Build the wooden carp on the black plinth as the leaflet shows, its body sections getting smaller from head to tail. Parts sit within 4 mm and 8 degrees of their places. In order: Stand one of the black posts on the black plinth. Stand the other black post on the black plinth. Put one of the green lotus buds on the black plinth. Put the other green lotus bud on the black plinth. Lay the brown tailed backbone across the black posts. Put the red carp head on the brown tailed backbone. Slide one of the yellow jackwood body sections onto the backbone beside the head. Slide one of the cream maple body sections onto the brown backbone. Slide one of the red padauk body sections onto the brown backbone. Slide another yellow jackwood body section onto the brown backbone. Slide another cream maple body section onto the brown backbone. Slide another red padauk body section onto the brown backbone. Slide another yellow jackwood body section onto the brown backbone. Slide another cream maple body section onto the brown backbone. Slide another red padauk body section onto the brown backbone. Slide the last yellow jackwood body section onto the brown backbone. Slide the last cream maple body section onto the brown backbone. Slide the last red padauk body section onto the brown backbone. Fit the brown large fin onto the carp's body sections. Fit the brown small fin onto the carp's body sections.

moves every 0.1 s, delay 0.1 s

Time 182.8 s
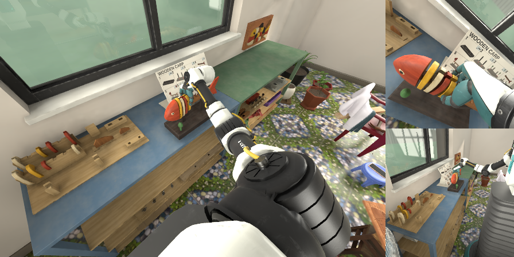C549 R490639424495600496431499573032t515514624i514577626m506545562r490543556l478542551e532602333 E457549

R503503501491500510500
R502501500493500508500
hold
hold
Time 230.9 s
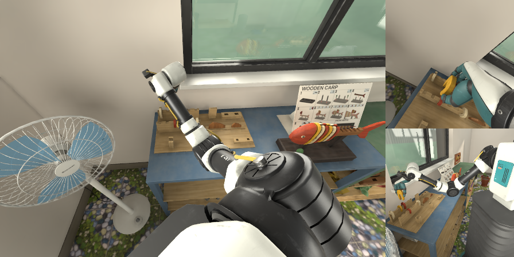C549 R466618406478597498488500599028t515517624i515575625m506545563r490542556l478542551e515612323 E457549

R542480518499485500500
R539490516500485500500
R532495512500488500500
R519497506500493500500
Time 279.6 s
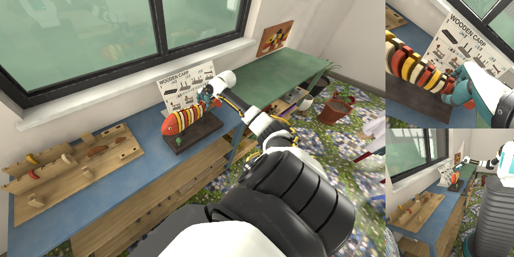C549 R513638413496600496439501579026t514517625i515572625m506545563r490543556l478542551e566598325 E457549

R499504499
R499503499
R498501498
R498500497
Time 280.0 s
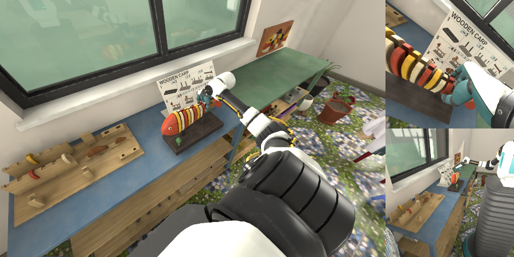C549 R513640413496600496439501579026t514517625i515572625m506545563r490543556l478542551e565599324 E457549

R497499497
R497499497
R498500498498500503500
R499502498496500505500
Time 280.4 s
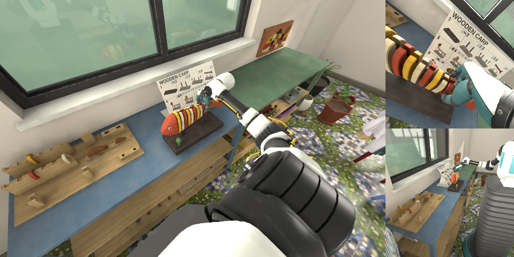C549 R512641412496600496439501579026t514517625i515572625m506545563r490543556l478542551e565599324 E457549

R501503500493500509500
R502503500492500511500
R501501500494500509500
hold
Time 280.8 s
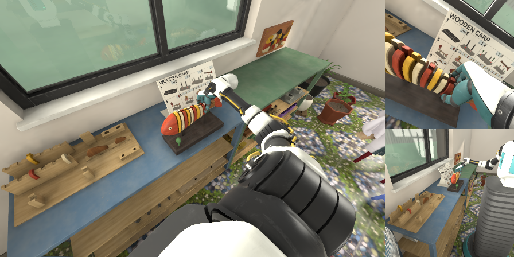C549 R512642412485598487439501579026t514517625i515572625m506545563r490543556l478542551e565598325 E457549

R500498499
R500498499
hold
hold
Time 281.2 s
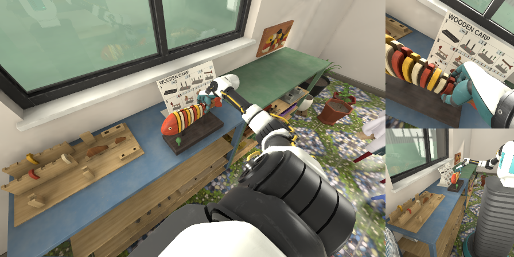C549 R512643413483597486439501579026t514517625i515572625m506545563r490543556l478542551e565597326 E457549

Rt500506499i501494499
R500497499t500501500i500499500
Rt500498500i500502500
R499494499t500496500i500504500
R499485498t500490500i500512500m500499503r500499502l500499501
R499473498t501487500i500515500m500499506r501496503l501497503
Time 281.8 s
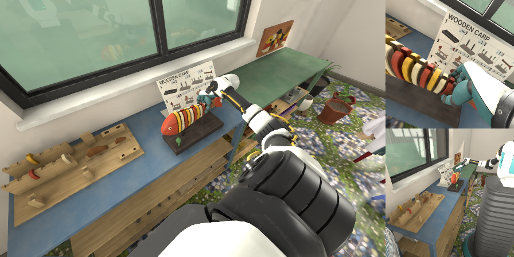C549 R512642413483597486439501579030t514515625i515575626m506545563r490543556l478542551e565597326 E457549

R500463498t501492500i500511500r500499505l501498505
R500458499m500500506r500499504
R500461499t500501500m500500505r500501505l500500502
R499468499m500499505l500501503
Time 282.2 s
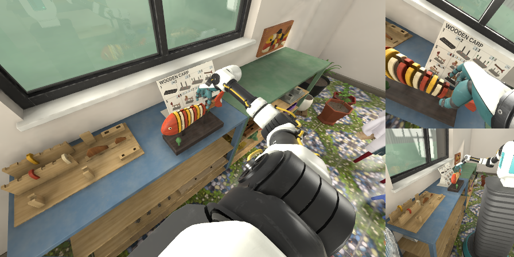C549 R512631412483598486439501579047t515504625i515589626m506544569r490541561l479539555e569591328 E457549

R499481498r500501503
Rr500500502l500500502
Rl500500501
R500499499r500499501
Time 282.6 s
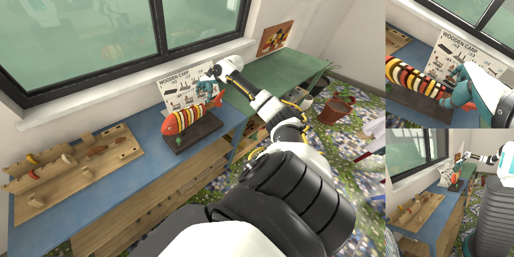C549 R512622412483598486439501579046t515505625i515589626m506543574r490541565l478540558e571586329 E457549

Rr500499501l501500501
B502502503
B507508511
Rl500499501 B515517522
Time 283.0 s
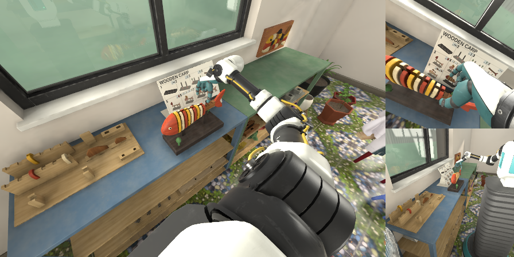C549 R512623413483597486439501579046t515505625i515589626m506543574r490540566l479540559e570587329 E457549

B523527534
B530535544
B536543554
B540548560
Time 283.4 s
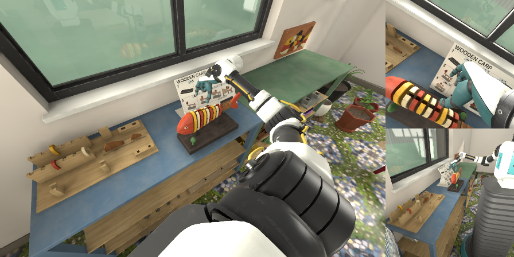C549 R510622412482597486439500579046t515505625i515589626m506543574r490540566l479539560e568587329 E457549

B542552564
B542552565
B542552565
B541550563
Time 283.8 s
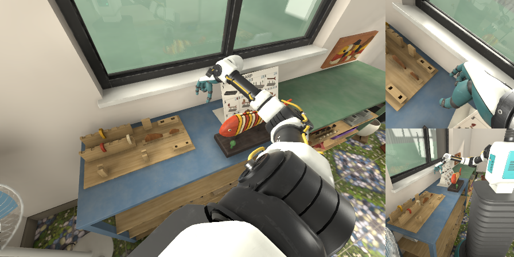C549 R512623412483597486439501579046t515505625i515589626m506543574r490540566l479539560e571586328 E457549

R501498498500500500500 B537545557
B532538549
B526531540
B519522529
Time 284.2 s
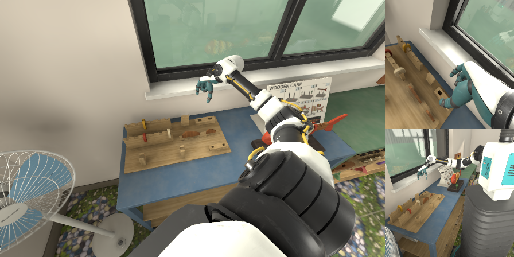C549 R513623412483598485438501579046t515505625i515589626m506543574r490540566l479539560e573586328 E457549

B510512516
hold
hold
hold
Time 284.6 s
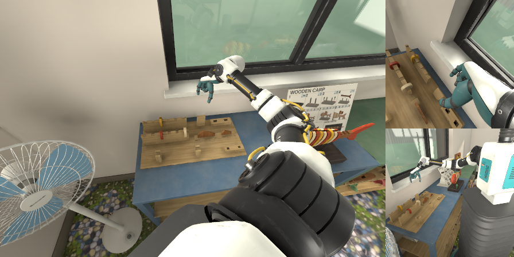C549 R514623413483597485439501579046t515505625i515589626m506543574r490540566l479539560e573586329 E457549

hold
hold
hold
hold
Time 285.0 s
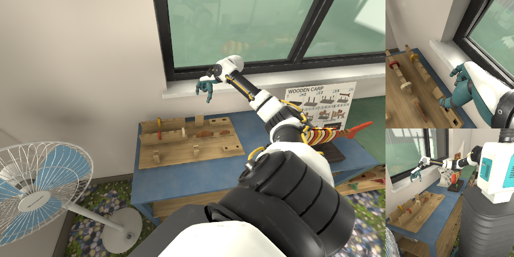C549 R511623412483597486438501579046t515505625i515589626m506543574r490540566l479539560e570587329 E457549

hold
hold
hold
hold
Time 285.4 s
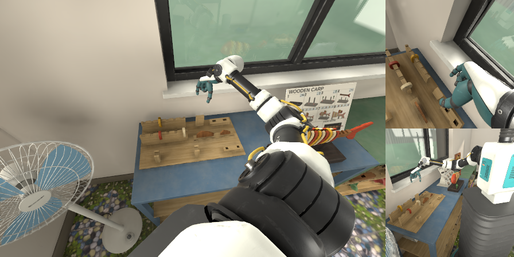C549 R512623413483597485439501579046t515505625i515589626m506543574r490540566l479539560e570587329 E457549

R488498498501503500500i500499500
R476498498502506501500t500503500i500497500l500500499
R462499497504509502500t500501500i500499500
R454498497505510502500t500503500i500498500
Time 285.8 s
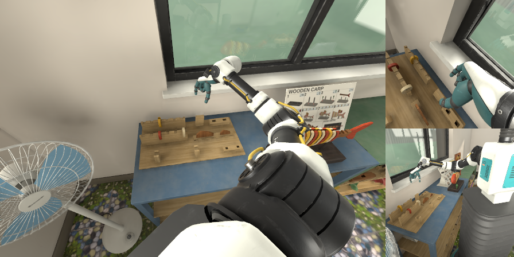C549 R508623412482597487441500581045t515506625i515588626m506543574r490540566l479539560e568590329 E457549

R448499495505512502500t500499500i500501500
R445498494505513502500t501503500i501496500m500500499r500500499
R445499492505513502500t500498500i500501500m500500501r499500500
R445498490506513502500m500500501l500500501
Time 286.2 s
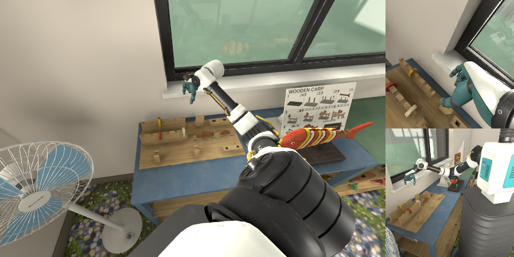C549 R490623412478597496454493589043t515507625i515586626m506543574r490540566l478539559e552604327 E457549

R446499487506513502500t500498500r500500501
R447502485506513502500
R453514485505511501500l501500500
R459527487504510501500
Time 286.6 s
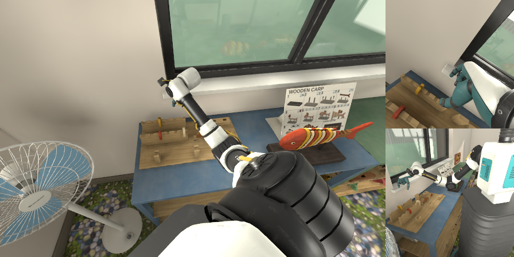C549 R470623408475597507470486594044t515506625i515588626m506543575r490540566l478539560e527616320 E457549

R469539491503507501500
R477545493503506501500
R483547495503504500500
R486544496502504500500
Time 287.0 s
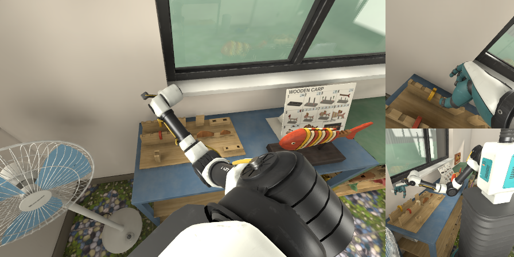C549 R457636405475596513480481596044t515506625i515588626m506543575r490540566l479539560e513621310 E457549

R489535497
R492525497501502501500
R495513497
hold
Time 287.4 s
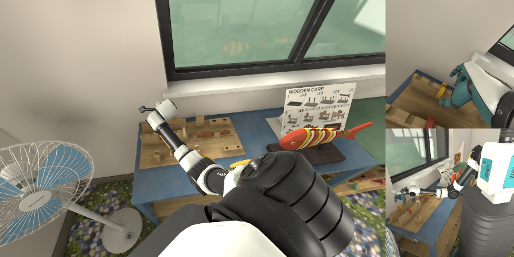C549 R452651404475596516484480597044t515506625i515588626m506543575r490540566l479539560e509623305 E457549

R500499499
hold
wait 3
R500497499
hold
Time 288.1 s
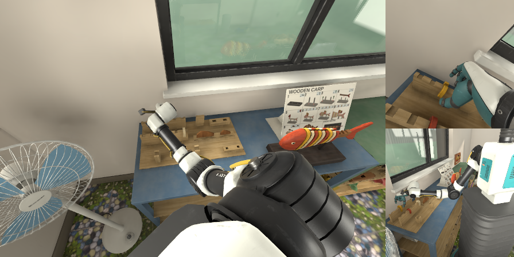C549 R452653404475595516485479597044t515506625i515588626m506543575r490540566l479539560e509623304 E457549

hold
hold
R500506503497500499500t500503500i500497500
R500514507494500499500
R499520510492500499500t500503500i500497500
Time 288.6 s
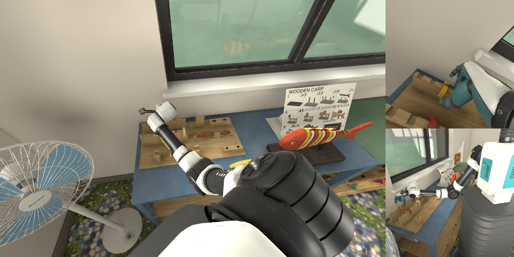C549 R451654405475596514485482597042t515507625i515586626m506543575r490540566l479539560e508623305 E457549

R499521509491500499500t500503500i500497500
R499520506489500498500t500503500i500496500
R500517503489500498500t500503500i500496500
R500509500493500499500t500503500i500496500
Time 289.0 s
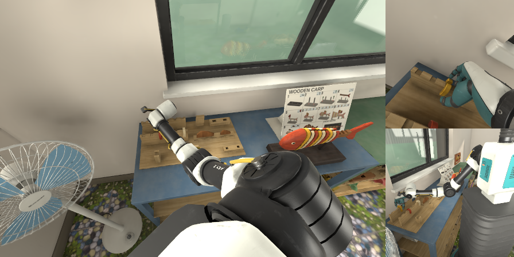C549 R451663408477597501484495599037t515511625i515582626m506543575r490540566l479539560e505618311 E457549

R500503498497500499500t500503500i500495500
Rt500503500i500495500
Rt500504500i500494500
R500498499t500504500i500494500
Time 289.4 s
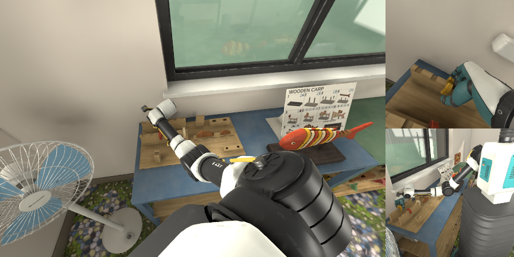C549 R451665408478597497484500599030t515514625i515576626m506543575r490540566l479539560e503616314 E457549

Rt500504500i500493500
Rt500505500i500498500
Rt500502499i500496499
Rt500506499i501492498m500500498r500500498l500500499
Rt501510498i502488497m500500497r500500497l500500497
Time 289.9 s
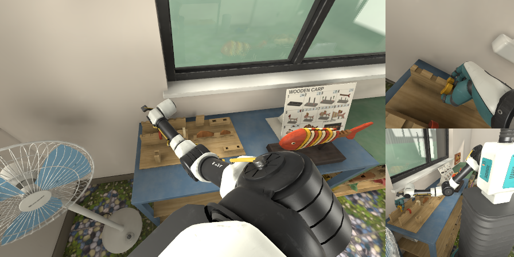C549 R451665408478597497484500599026t515517624i515572626m506543575r490540566l479539560e503616314 E457549

Rt501512498i502487497m500500497r500500497l501500497
Rm500500497r500500497
Rm500500497r500500497l501501497
R500493498m500500497r500500497
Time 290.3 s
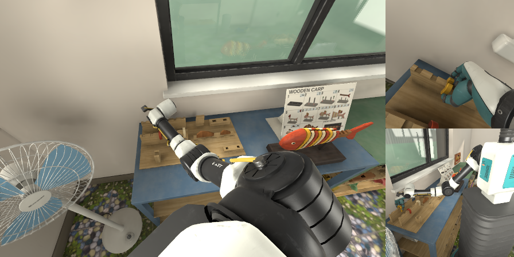C549 R451665408478597497484500599024t515518624i516571625m506543571r490540563l479539557e503616314 E457549

R500484498m500500497r500500497l500500498
R500474497502500501500m500500497r500500497l500500498
R501468495506500501500
R502462490506500501500m500500497r500501498l500501498
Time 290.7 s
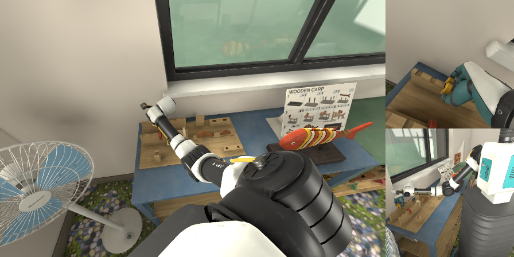C549 R451659408477597498484498599024t515518624i516571625m506543567r490540559l479539553e504616313 E457549

R502455482503500500500
R504448478498500500500
R507446478495499499500m500501498r499501499l500501499
R514444486494496499500
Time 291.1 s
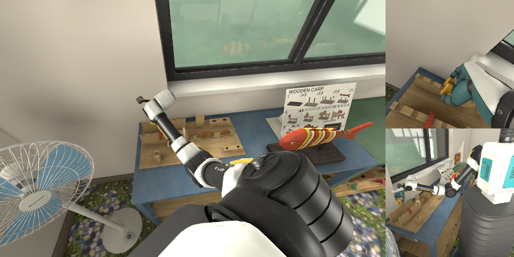C549 R453642402477597501485495599024t515518624i516571625m507543564r490541558l479540552e507619310 E457549

R522444496496493499500
R532451506498489499500m500501500r500501499
R542461514499486499500
R550474518499484500500
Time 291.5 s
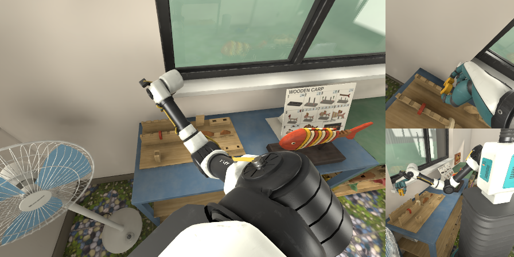C549 R462624401479598495475499597025t515518624i516571625m506545563r490542556l478541551e513616317 E457549

R555486519499482500500
R557495517499481500500
R558498515500481500500
R558497512500482501500
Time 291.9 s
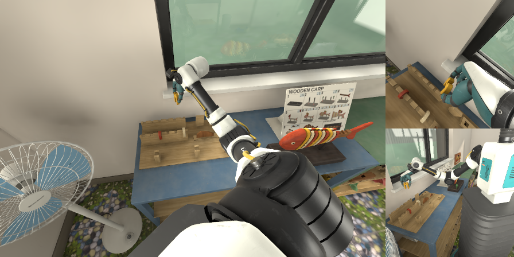C549 R482620408481598489453501588025t515518624i516571625m506545563r490542556l478541551e537607328 E457549

R556497509500483501500
R549497506500485501500
R539498503500488500500
R525498501500493500500
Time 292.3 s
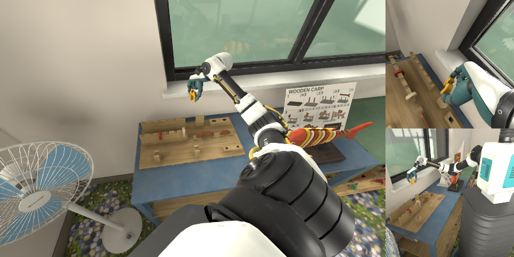C549 R502619412483598485435500576025t515518624i516571625m506545563r490542556l478541551e559594331 E457549

R511498500500497500500
hold
hold
hold
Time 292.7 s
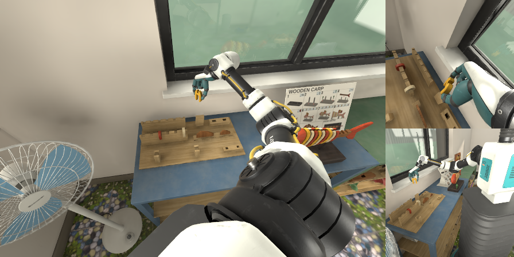C549 R506619412484598485432500573025t515518624i516571625m506545563r490542556l478541551e565589331 E457549

hold
R500499498
hold
hold
hold
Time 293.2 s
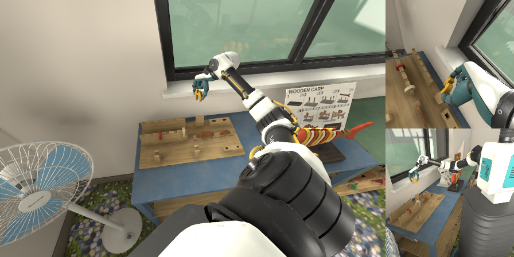C549 R507620412484598485432500573025t515518624i516571625m506545563r490542556l478541551e565589331 E457549

B499499499
B498496495
R500499499 B495492488
B492487482
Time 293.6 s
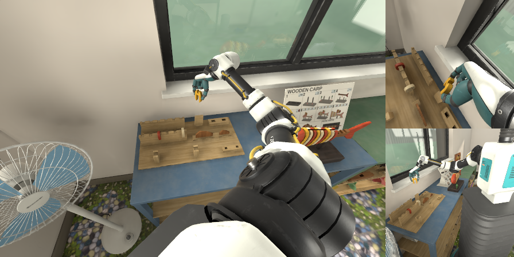C549 R507619412484598485432500573025t515518624i516571625m506545563r490542556l478541551e565589331 E457549

B489483476
B486479471
B484476465
B482473461
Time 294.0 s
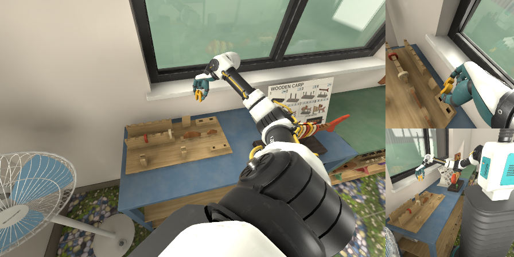C549 R507620412484598485432500573025t515518624i516571625m506545563r490542556l478541551e563589331 E457549

B480470458
B478468455
B477467452
B476466450
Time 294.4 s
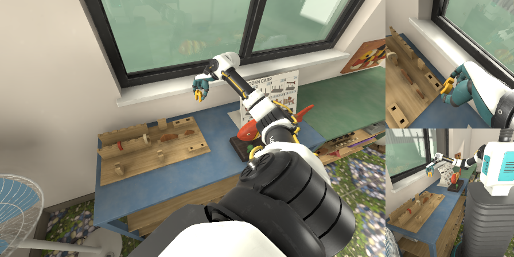C549 R507620412484598485432500573025t515518624i516571625m506545563r490542556l478541551e561590331 E457549

R500497497 B476465449
Rt502511499i501488498r500501499l500501500 B476464449
B476465449
B476466451
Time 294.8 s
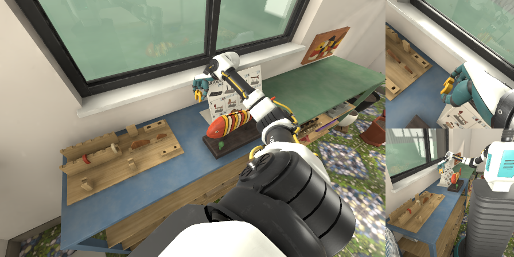C549 R507620412484598485432500573025t516518624i515571625m506545563r490542556l478542551e561589332 E457549

B478468454
B480470457
B482473461
B483476465
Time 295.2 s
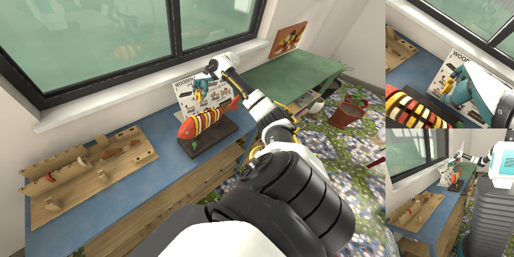C549 R506620412484597485432500573025t516517625i515571626m506545563r490543556l478542551e561589331 E457549

B486479470
B489483476
B492487482
B495492489
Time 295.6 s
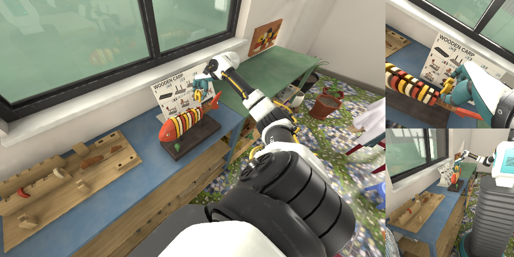C549 R506620412484597485432500573025t516517625i515571626m506545563r490543556l478542551e562589331 E457549

Rt500512498 B498496494
hold
hold
hold
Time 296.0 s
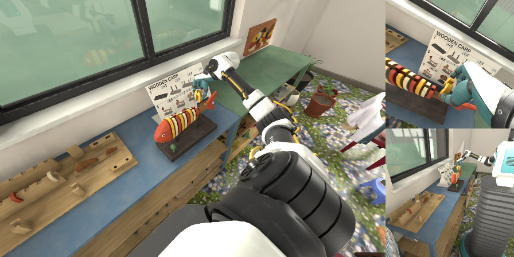C549 R506619412484598485432500573025t516518625i515571626m506545563r490543556l478542551e565589331 E457549

hold
hold
R504509497
R506519496
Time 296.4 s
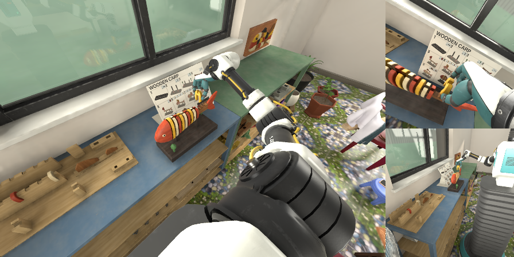C549 R507620412484597485432500573025t516518625i515571626m506545563r490543556l478542551e565590331 E457549

R504524493
R499519493
R497511493
R498505496
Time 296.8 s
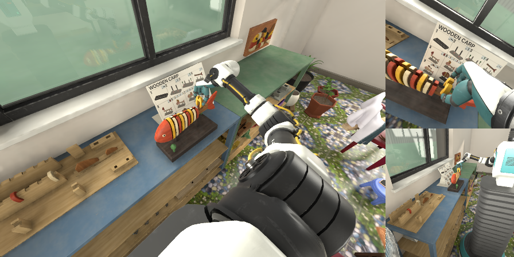C549 R507628410484597485432500573025t516518625i515571626m506545563r490543556l478542551e567591329 E457549

R499500498
hold
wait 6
R500497498t499512498
hold
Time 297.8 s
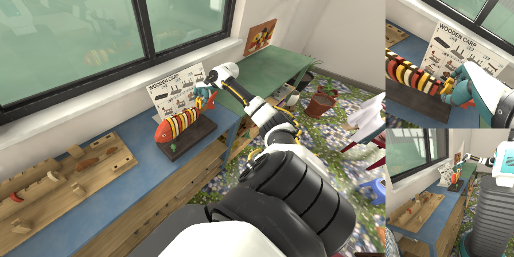C549 R507629410484598485432500573025t516518625i515571626m506545563r490543556l478542551e567592328 E457549

hold
hold
R499500499
R498503499
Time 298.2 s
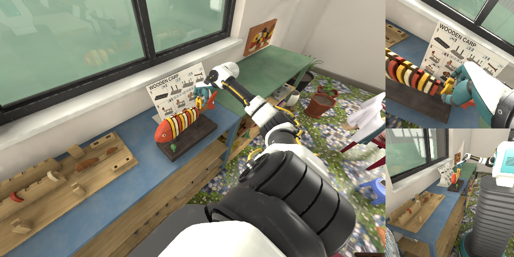C549 R507629410484598485432500573025t514518624i515571626m506545563r490543556l478542551e567592328 E457549

R498507498501500499500
R499510498502500498500
R499513497504500495500
R498514497507500491500
